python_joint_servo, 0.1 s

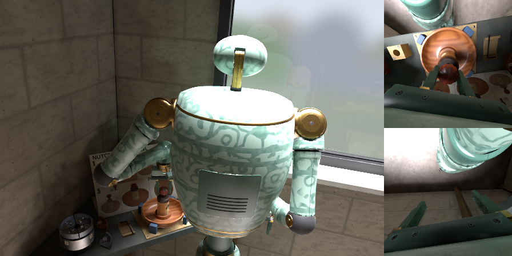R joints -25 3 -18 109 25 -98 49, 179 -157 39, 0 1 -100, 0 100 1, 110. L joints -12 40 -22 128 69 -118 91, 232 264 155, 0 0 -100, -21 98 0, 42. Torso joints 504. Base. Camera -941 53 953, 92 8 -38, 11 -99 5
right.servo_j([-0.445, 0.061, -0.323, 1.900, 0.436, -1.715, 0.852])
right.gripper.move(0.110)
left.servo_j([-0.216, 0.700, -0.388, 2.238, 1.196, -2.051, 1.585])
left.gripper.move(0.042)
torso.move(0.504)
base.move(0.000, 0.000, 0.000)

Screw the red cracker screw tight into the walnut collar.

right.servo_j([-0.444, 0.062, -0.322, 1.898, 0.436, -1.714, 0.852])
left.servo_j([-0.169, 0.772, -0.469, 2.232, 1.201, -1.990, 1.121])
left.gripper.move(0.028)
